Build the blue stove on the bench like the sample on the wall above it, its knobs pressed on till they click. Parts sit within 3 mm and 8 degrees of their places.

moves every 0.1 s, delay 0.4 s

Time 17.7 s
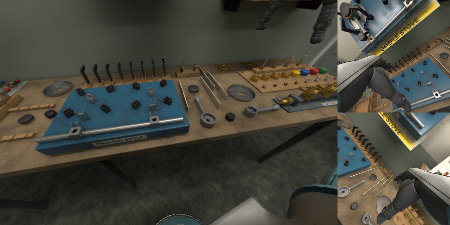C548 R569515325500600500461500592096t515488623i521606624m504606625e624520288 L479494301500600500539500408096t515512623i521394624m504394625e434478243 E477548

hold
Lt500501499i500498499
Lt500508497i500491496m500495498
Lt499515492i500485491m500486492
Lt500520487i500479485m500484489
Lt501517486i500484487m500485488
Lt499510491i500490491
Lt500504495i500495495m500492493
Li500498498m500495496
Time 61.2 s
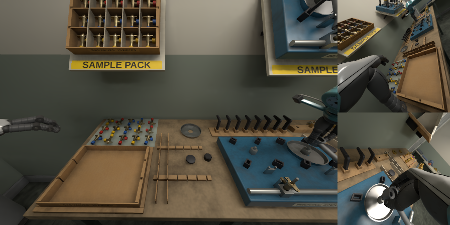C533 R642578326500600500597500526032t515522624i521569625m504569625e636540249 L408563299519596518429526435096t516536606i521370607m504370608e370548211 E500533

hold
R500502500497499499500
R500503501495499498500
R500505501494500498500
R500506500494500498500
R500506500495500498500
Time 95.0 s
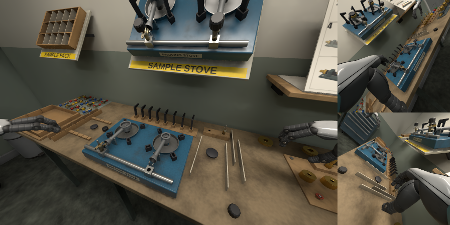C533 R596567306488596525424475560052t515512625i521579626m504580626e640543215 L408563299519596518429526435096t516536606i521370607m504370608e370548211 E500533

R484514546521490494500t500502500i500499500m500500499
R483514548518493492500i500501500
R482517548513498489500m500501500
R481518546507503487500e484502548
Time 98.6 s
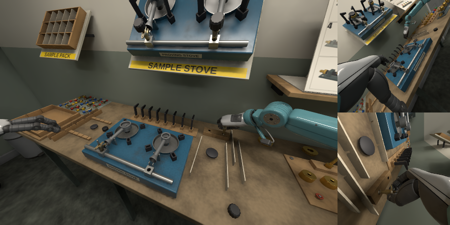C533 R575592359521581554407499537006t515537624i521561625m504555624e627547267 L408563299519596518429526435096t516536606i521370607m504370608e370548211 E500533

R467475477510491507500
R461478477504493504500
R456481479499495502500
R454483480496496500500
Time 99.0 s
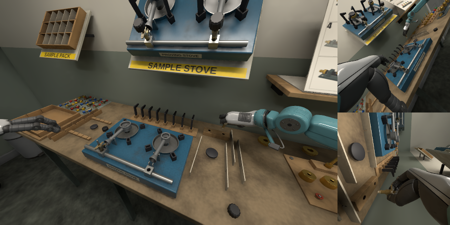C533 R570580354503568573404480522005t515537624i521560625m505554624e632547258 L408563299519596518429526435096t516536606i521370607m504370608e370548211 E500533

R453485480494498499500
R452487480493499498500
R452489480493500497500
R452490479493501497500e471488536
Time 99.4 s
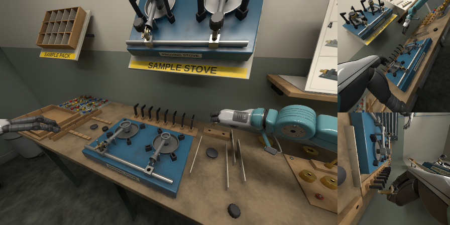C533 R552570344492564576404474512005t515537624i521560625m505554624e633546257 L408563299519596518429526435096t516536606i521370607m504370608e370548211 E500533

R452492478492502497500e468485536
R452494477492503497500
R453497475492504496500
R454499474493504496500
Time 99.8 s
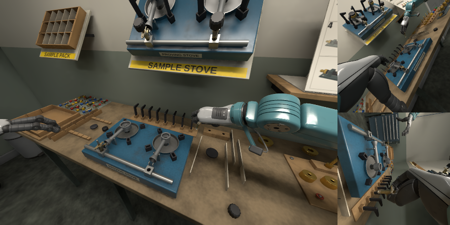C533 R532565335494572569403479513005t515537624i521560625m505554624e625544269 L408563299519596518429526435096t516536606i521370607m504370608e370548211 E500533

R455503471494505496500
R457507469495506496500e446486524
R461512468496507496500e445488519
R465516468497507496500e444492514
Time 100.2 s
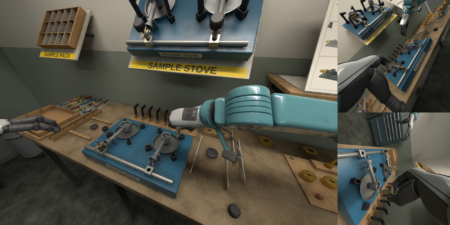C533 R511563324502580560403487520005t515537624i521560625m505554624e608538285 L408563299519597518429526435096t516536606i521370607m504370608e370548211 E500533

R473516474499506496500e453496509
R482516481500505497500e463499504
R490513488500503497500
R495510494500501497500
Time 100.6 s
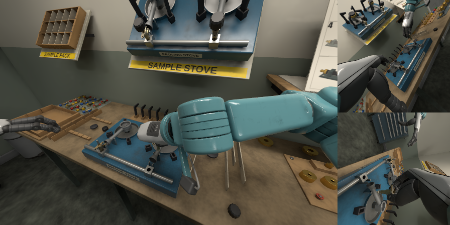C533 R494568310512583554405494530005t515537624i521560625m505554624e585532296 L408563299519597518429526435096t516536606i521370607m504370608e370548211 E500533

R498505498
R499503499i499486495m500497499
R500501499500500500500
hold
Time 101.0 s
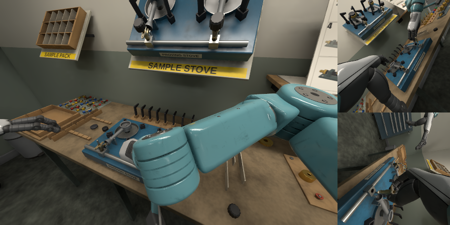C533 R488573303519583553407499536005t515537624i521560625m505554624e568531298 L408563299519596518429526435096t516536606i521370607m504370608e370548211 E500533

R500500500
hold
hold
R502502500500493502500
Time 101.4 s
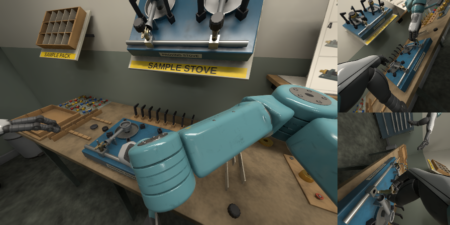C533 R487575303521582553407500536005t515537624i521560625m504554625e566532298 L408563299519596518429526435096t516536606i521370607m504370608e370548211 E500533

R504504500501487505500
R506506500501486505500
R504507499500487504500
R502507499499492503500
R501508500
R500505500500500500500
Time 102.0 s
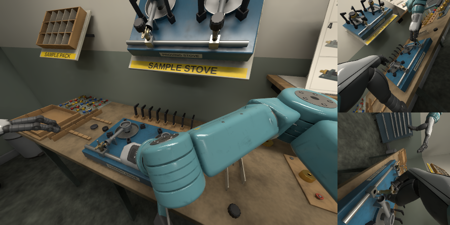C533 R487576303515582554405498530005t515537624i521560625m504554625e572534298 L408563299519596518429526435096t516536606i521370607m504370608e370548211 E500533

hold
R500500500
hold
R500501500
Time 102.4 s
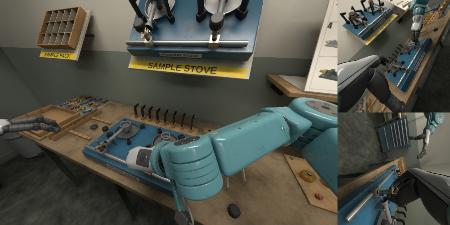C533 R488579303502583556401492515005t515537624i521560625m504554625e579539298 L408563299519596518429526435096t516536606i521370607m504370608e370548211 E500533

R500506500
R500510500
R500510500
R500508500
R500505500
